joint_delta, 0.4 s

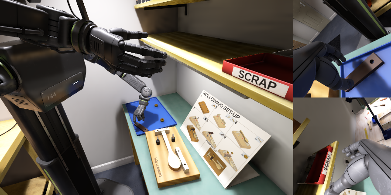R joints 142 40 -120 134 -134 69 22, 516 -79 645, 74 65 -16, 59 -75 -30, 81, tips 13 -10 103, 18 89 104, 3 90 105, -11 90 102, -24 88 86. L joints -21 57 -14 92 93 -69 -129, 249 346 67, 16 -8 -98, 47 88 0, 40, tips 12 -13 105, 20 -66 105, 5 -66 105, -9 -34 55, -18 -32 50. Torso joints 921. Base. Camera 619 -371 703, -34 80 -49, 93 35 -8

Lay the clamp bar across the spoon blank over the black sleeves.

R500500500500501500500500 L511496487484497500488499t500500500i500500500m500501500l500500500 B500500500
